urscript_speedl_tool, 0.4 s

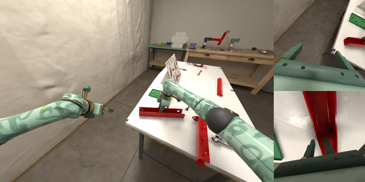R 172 500 472, -14 99 1, -6 0 -100, 30. L -198 380 365, 14 74 66, 98 -1 -20, 110. Base. Head 0 35. Camera 531, 0 57 82, 100 0 0

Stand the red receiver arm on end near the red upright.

speedl(in_tool([0.002, 0.001, 0.011, 0.00, 0.00, 0.00]), a=5) # right
rq_move(186) # right
speedl(in_tool([0.000, 0.000, 0.000, 0.00, 0.00, 0.00]), a=5) # left
rq_move(0) # left
set_base([0.000, 0.000, 0.000])
set_head([0.00, 0.00])
